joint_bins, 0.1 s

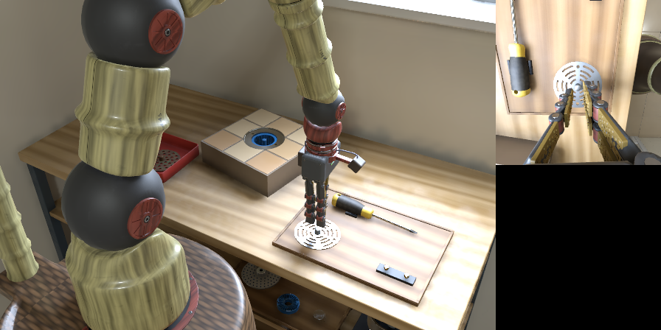R joints 5 20 42 94 0 23 -99, 531 -41 72, 1 0 -100, -100 -8 -1, 18. Torso joints 322. Base. Camera -289 -450 849, 66 48 -57, 57 -82 -3

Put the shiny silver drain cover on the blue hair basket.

128 131 129 127 128 126 128 46 128 128 128 128
